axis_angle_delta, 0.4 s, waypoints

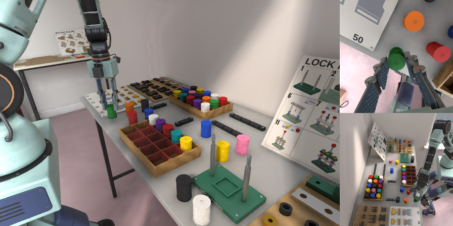R 297 370 856, 0 1 -100, 78 -63 0, 36. Base. Camera 168 -449 1184, 39 81 -43, 89 -46 -5

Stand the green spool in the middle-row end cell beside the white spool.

position: 2.4 -5.4 5.2; rotation: -0.71 0.05 -0.70 0.1; gripper: 3.1
base: 0.0 0.0 0.0
